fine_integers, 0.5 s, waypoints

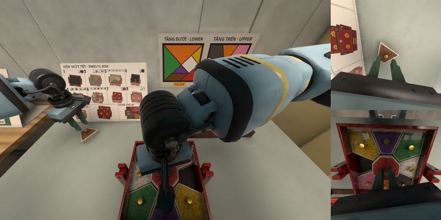R 337 2 118, 0 -1 -100, -27 96 -1, 13. L 540 372 79, 0 0 -100, -99 17 0, 28. Base. Head 0 41. Camera 219 0 451, 75 0 -66, 0 -100 0
33713,184,11834,4201,-31090,127,1255,53979,37153,7891,20277,-23956,-12,2837,0,0,0,9,7242

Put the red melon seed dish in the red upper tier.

33724,189,10622,4196,-31092,124,25,53976,37150,7891,20277,-23957,-12,2837,-19,2,0,16,7241
